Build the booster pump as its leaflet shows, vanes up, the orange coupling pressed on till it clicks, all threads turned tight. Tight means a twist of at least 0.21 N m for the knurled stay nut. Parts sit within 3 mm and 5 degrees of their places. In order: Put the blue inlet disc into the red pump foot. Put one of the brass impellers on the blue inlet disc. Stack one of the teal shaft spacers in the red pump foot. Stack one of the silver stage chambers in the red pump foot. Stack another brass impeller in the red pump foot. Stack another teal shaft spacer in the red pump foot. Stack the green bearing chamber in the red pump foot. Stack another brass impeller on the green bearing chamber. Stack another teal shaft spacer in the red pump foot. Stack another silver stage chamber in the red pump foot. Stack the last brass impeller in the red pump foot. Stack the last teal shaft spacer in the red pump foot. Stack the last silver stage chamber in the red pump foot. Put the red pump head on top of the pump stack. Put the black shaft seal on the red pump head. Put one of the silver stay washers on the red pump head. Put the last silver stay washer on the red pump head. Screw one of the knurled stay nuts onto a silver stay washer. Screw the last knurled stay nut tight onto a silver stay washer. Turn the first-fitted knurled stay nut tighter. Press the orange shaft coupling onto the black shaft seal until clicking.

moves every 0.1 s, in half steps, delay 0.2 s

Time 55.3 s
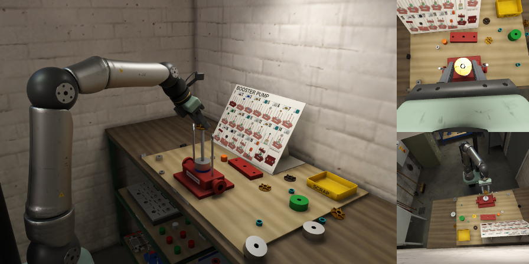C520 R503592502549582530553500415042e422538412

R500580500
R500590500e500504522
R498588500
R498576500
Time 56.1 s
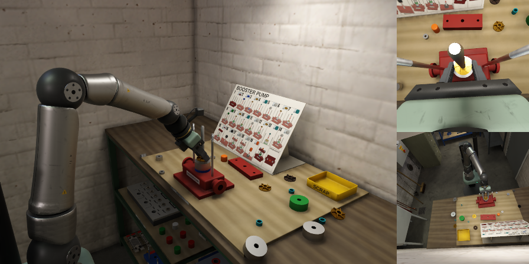C520 R503622502549582530553500415042e423539419

hold
R500500500500500502514
hold
R500500500500500500500
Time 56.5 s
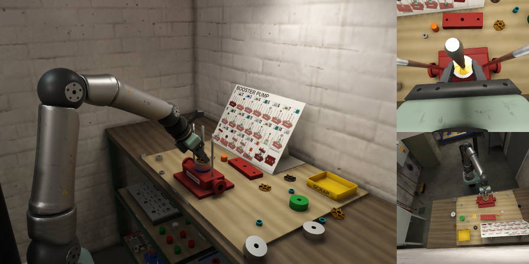C520 R503622503549582530553500415057e423539419

hold
R498498498
R493486495
R486474489
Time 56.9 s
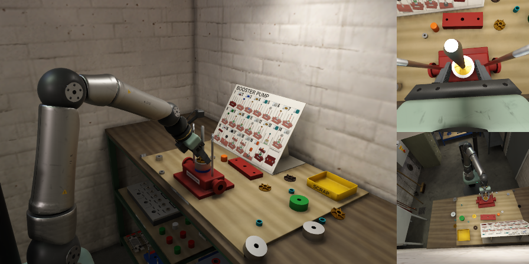C520 R503622502549582530553500415056e423539419

R483462475
R488458458500500500481
R511472433
R537490416
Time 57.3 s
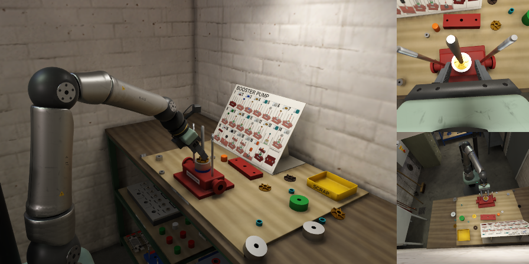C520 R500614497549582530553500415056e420537410

R549504407
R556510408
R560514409
R563520413
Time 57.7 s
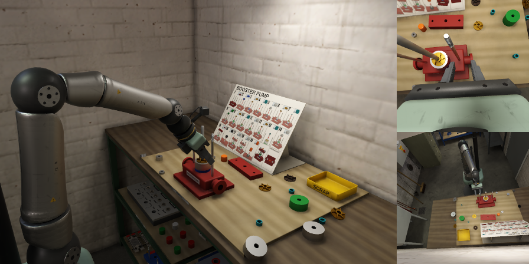C520 R510614477549582531553500415037e419536401

R565526416
R568532420
R571536425
R572540429
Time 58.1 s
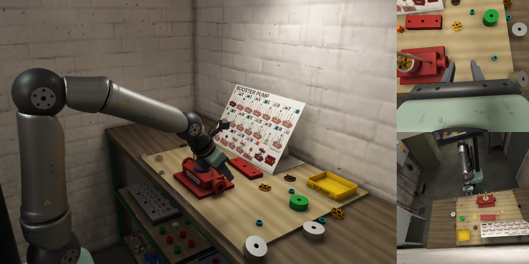C520 R524620458549582531553500415037e422536401

R571542435
R567542444
R549534460
R530522476
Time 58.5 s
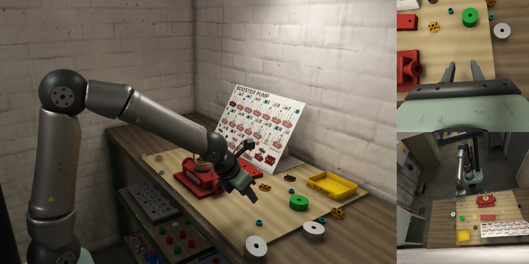C520 R540629443549582530553500415037e433539409

R514510489
hold
hold
hold
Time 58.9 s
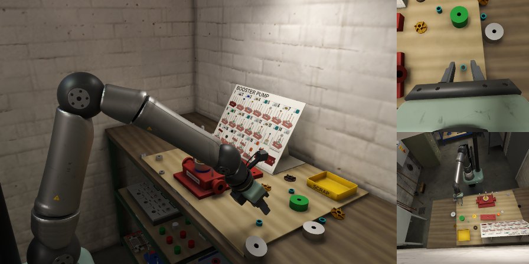C520 R544632440549582530553500415037e437540411

hold
R500512500
R498528500500502500500
R500542500
R498550502
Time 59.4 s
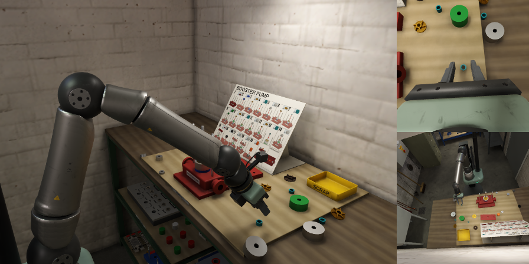C520 R544635440549582530552500415037e438541411

R500544500
R500528500
R500512500
R500504500498500500500
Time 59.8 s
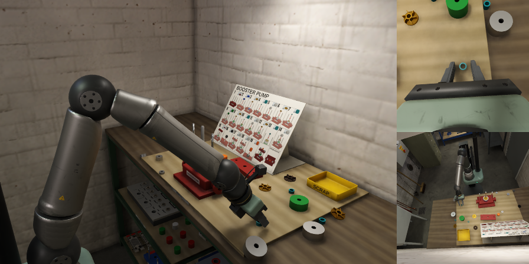C520 R544644440549582530552500415037e443542413

hold
R500500500500500500477
hold
hold
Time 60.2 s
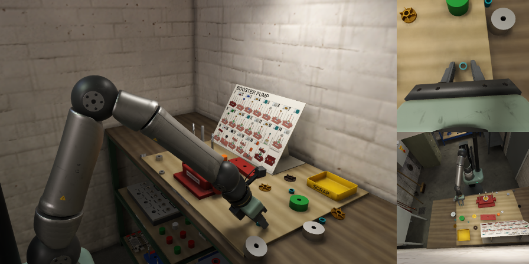C520 R544645440549582529552500415026e443542413

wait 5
R500498502
hold
hold
hold
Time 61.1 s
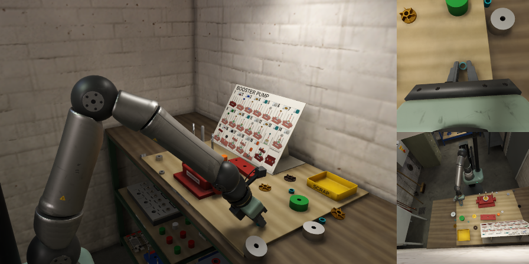C520 R544644440549582530552500415018e443542413

R500486500
R500466502
R494440509
R485420519
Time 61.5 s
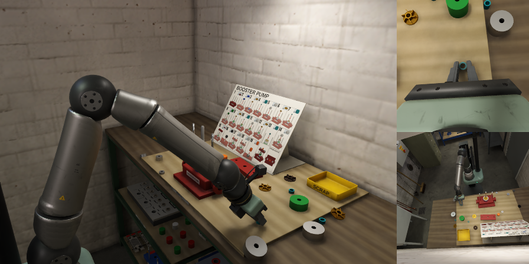C520 R544640440549582530552500415018e441542413

R478408533
R474408544
R470408546
R468408547
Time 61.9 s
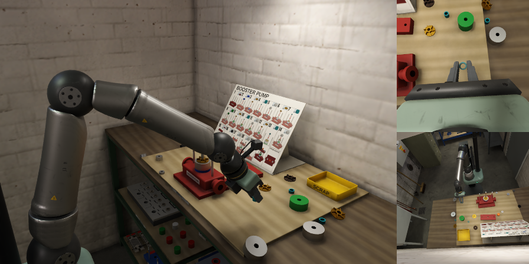C520 R540621447549582529552500415018e430538409

R467410549
R467410551
R464414556
R461422561
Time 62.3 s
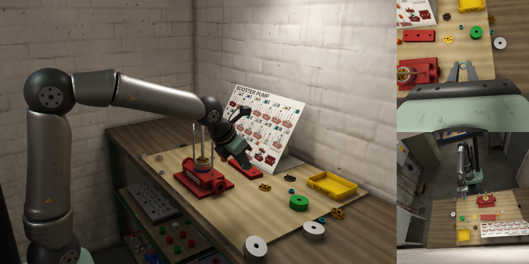C520 R532601458549582529552499415018e423537403

R456430568
R451440575
R447456582
R443470586
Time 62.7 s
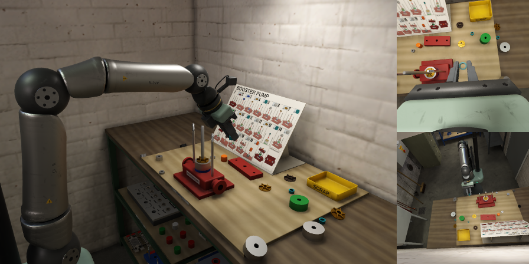C520 R522585473549582529552500414018e421536402

R442484591
R442496589
R448510579
R456522566
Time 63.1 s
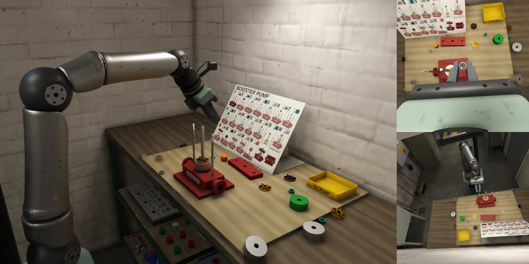C520 R510580493549582529552499414018e421537408

R473528542
R489530516
R497520505
R498508502
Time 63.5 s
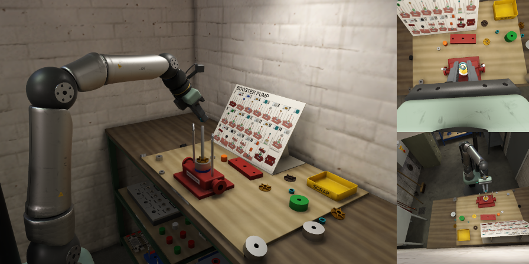C520 R503586502549582529552499414018e421538412

hold
R502502498
hold
R500500500
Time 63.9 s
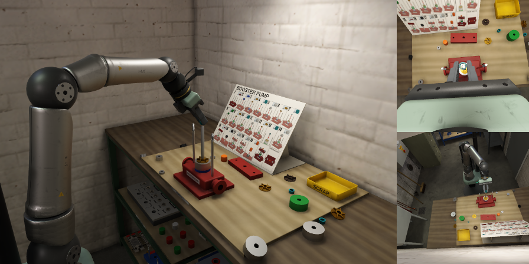C520 R503587503549582529552500415018e421538412

hold
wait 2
R500508500
R500516498
R500522498
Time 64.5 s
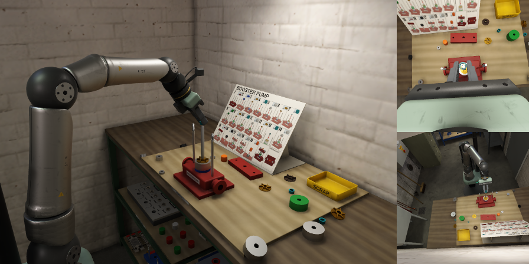C520 R503588503549582529552500415018e421538412

R500524500
R500540500
R500556500e496502511
R500574500
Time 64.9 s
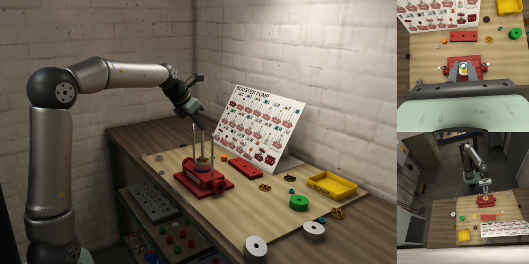C520 R503595503549582529552500415018e421538413

R498584500
R500582500
R500570500500500502500
R500550500
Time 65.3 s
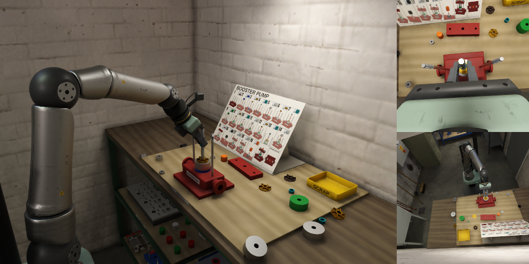C520 R503612503549582529552500415018e421538417

R500530500
hold
hold
R500500500
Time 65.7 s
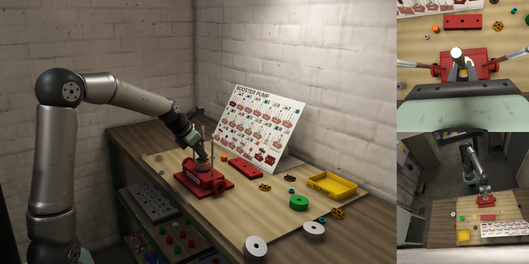C520 R503619503548582530552500415018e422539419

hold
R500500500500500500513
hold
hold
hold
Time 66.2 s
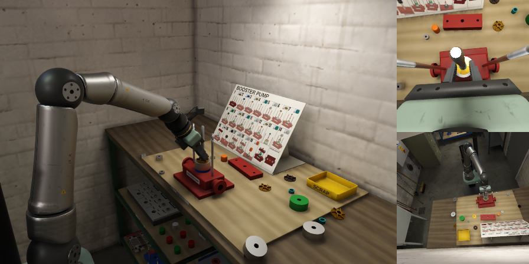C520 R503619503548582530552500415031e422539419

R498498498
R491488496
R486476489
R481462475
R484456458500500500540
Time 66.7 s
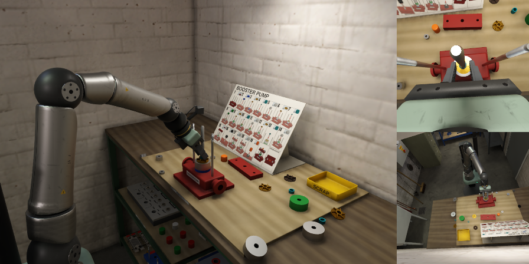C520 R502618502548582530552500415031e421538416

R502470435500500500540
R526490415500500500540
R546504412500502500515
R559510415
